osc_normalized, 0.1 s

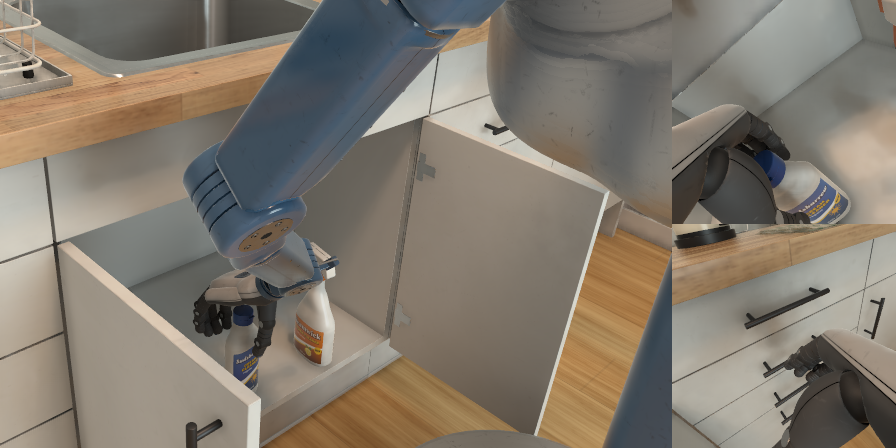R 400 -551 563, 46 49 -75, 67 -74 -8, 136, tips 21 -16 175, 30 149 177, 6 149 178, -18 150 173, -40 147 146. L 654 28 156, 7 3 -100, -99 -7 -7, 76, tips 21 -18 177, 30 -115 178, 5 -116 178, -18 -116 172, -39 -118 155. Camera -255 795 1105, 58 -65 -50, -71 -70 8

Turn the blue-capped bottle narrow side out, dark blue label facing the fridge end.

[0.000, 0.000, 0.000, 0.000, 0.000, 0.000, -1.00, 0.000, 0.000, 0.000, 0.000, 0.000, 0.000, 0.000, 0.000, 0.000, 0.000, 0.000, 0.000, 0.000, 0.000, 0.000, -0.002, -0.005, -0.015, 0.110, 0.024, -0.022, -0.02, 0.000, -0.016, 0.000, 0.000, 0.018, 0.000, 0.000, 0.017, 0.000, 0.000, 0.019, 0.000, 0.000, 0.011, 0.000]
